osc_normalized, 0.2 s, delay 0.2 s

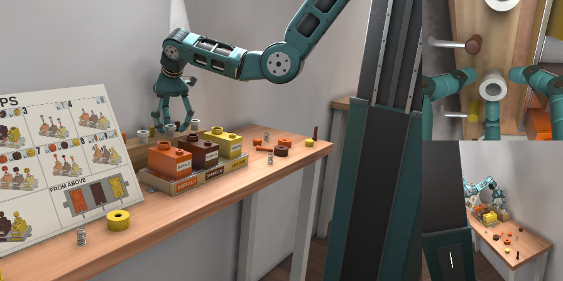R 308 -421 100, 0 1 -100, 23 97 0, 44, tips 0 -30 153, 26 15 153, -26 15 152. Base. Camera 826 513 397, -55 -78 -30, -82 57 4

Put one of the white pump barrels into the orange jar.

[-0.001, 0.000, -0.002, 0.000, 0.000, 0.000, 0.53, 0.000, 0.023, 0.000, -0.019, -0.014, 0.000, 0.019, -0.008, 0.000, 0.000, 0.000, 0.000]
